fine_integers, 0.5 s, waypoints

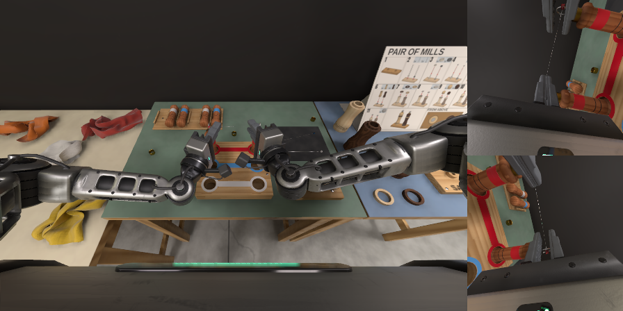R 450 -54 156, 94 32 -15, 15 1 99, 16. L 448 50 158, 93 -35 8, 9 1 -100, 0. Base. Head 0 55. Camera 112 0 487, 57 0 -82, 0 -100 0
44994,-5434,15591,11582,15609,13807,1600,44783,5009,15784,-9383,14106,-14821,0,0,0,0,4,9586

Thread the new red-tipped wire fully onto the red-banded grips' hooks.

44892,-5418,15645,9536,13892,14952,596,44782,5004,15740,-9387,14106,-14824,0,20,1,-1,1,9583
